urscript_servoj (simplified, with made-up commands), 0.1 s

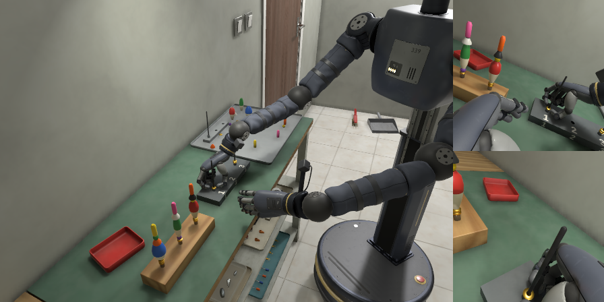R joints 43 11 -27 50 18 -44 43, 743 -170 29, 16 34 -93, 94 -33 4, 11, tips 18 28 107, 17 66 108, 6 43 71, -10 40 63, -21 39 57. L joints 55 15 -57 40 121 -50 -19, 665 14 111, -30 -79 -54, -92 38 -4, 96, tips 15 12 123, 21 -106 124, 4 -106 125, -12 -107 122, -28 -104 102. Torso joints 804. Base. Camera 1077 660 755, -36 -76 -54, -89 46 -5
right: servoj([0.7565, 0.1862, -0.4763, 0.8787, 0.3228, -0.7742, 0.7421])
right: rq_move(225)
right: set_thumb([0.018, 0.028, 0.107])
right: set_index([0.017, 0.066, 0.108])
right: set_middle([0.006, 0.043, 0.071])
right: set_ring([-0.010, 0.040, 0.063])
right: set_little([-0.021, 0.039, 0.057])
left: servoj([0.9611, 0.2666, -0.9869, 0.6953, 2.1065, -0.8647, -0.3284])
left: rq_move(0)
left: set_thumb([0.015, 0.012, 0.123])
left: set_index([0.021, -0.106, 0.124])
left: set_middle([0.004, -0.106, 0.125])
left: set_ring([-0.012, -0.107, 0.122])
left: set_little([-0.028, -0.104, 0.102])
set_torso([0.804])
set_base([0.000, 0.000, 0.0000])

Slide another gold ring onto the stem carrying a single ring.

right: servoj([0.7492, 0.2017, -0.4711, 0.9246, 0.3275, -0.8076, 0.7440])
right: rq_move(223)
right: set_middle([0.006, 0.044, 0.073])
right: set_ring([-0.010, 0.040, 0.065])
right: set_little([-0.021, 0.039, 0.058])
left: servoj([0.9606, 0.2676, -0.9875, 0.6981, 2.1060, -0.8635, -0.3269])
set_base([0.000, 0.000, 0.0001])
